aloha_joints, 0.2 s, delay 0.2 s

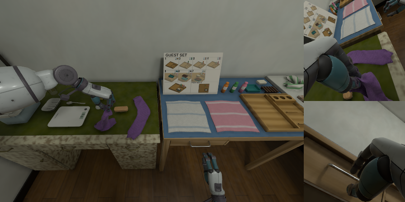R joints 6 45 -39 96 -120 -73 148, 465 -312 657, 97 1 -24, 24 0 97, 26, tips 21 35 153, 30 81 154, 5 81 154. L joints 102 65 -87 107 104 -51 -42, 655 247 889, 1 0 -100, -27 96 0, 0, tips 20 -46 154, 30 -62 155, 6 -62 154. Torso joints 440. Base. Head 0 46. Camera 216 0 1396, 70 0 -72, 0 -100 0
[1.784, 1.140, -1.526, 1.871, 1.819, -0.893, -0.727, 0.00, 0.020, -0.046, 0.154, 0.030, -0.062, 0.155, 0.006, -0.062, 0.154, 0.101, 0.787, -0.673, 1.667, -2.089, -1.267, 2.591, 0.22, 0.021, 0.035, 0.153, 0.030, 0.081, 0.154, 0.005, 0.081, 0.154, 0.440, 0.000, 0.000, 0.000, -0.002, 0.800]

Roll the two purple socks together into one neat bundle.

[1.895, 1.198, -1.521, 1.971, 1.752, -0.931, -0.455, 0.00, 0.025, -0.084, 0.138, 0.028, -0.039, 0.144, 0.007, -0.052, 0.149, 0.101, 0.788, -0.672, 1.670, -2.088, -1.266, 2.589, 0.22, 0.022, 0.035, 0.153, 0.030, 0.082, 0.154, 0.006, 0.082, 0.155, 0.439, 0.000, 0.000, 0.000, -0.001, 0.800]
